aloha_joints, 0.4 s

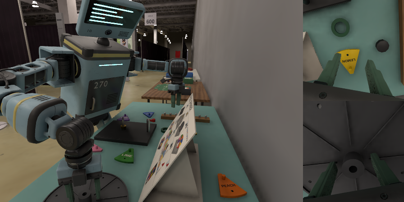R joints 101 60 -99 82 -93 71 -120, 520 -439 30, 1 0 -100, 61 80 1, 62. L joints 105 40 -82 104 86 -94 62, 484 177 161, 0 -1 -100, 4 100 -1, 46. Torso joints 445. Base. Camera 914 -635 433, -58 77 -27, 80 60 0
[1.826, 0.693, -1.434, 1.824, 1.493, -1.640, 1.084, 0.42, 1.765, 1.044, -1.723, 1.426, -1.623, 1.235, -2.094, 0.57, 0.445, 0.000, 0.000, 0.000]

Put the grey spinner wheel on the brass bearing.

[1.826, 0.693, -1.434, 1.823, 1.493, -1.640, 1.084, 0.42, 1.763, 1.043, -1.724, 1.425, -1.623, 1.233, -2.095, 0.20, 0.445, 0.000, 0.000, 0.000]
